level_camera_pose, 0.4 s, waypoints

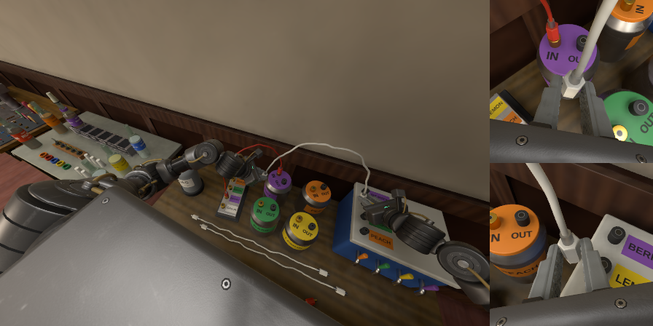R 471 581 301, 1 58 82, 95 -26 17, 21. L 78 578 409, 63 72 31, 30 15 -94, 21. Base. Camera 1610, 0 77 64, 100 0 0
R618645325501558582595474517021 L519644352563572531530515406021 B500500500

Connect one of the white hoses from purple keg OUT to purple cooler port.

R635645340496552585600495508000 L544648358568565533542502409000
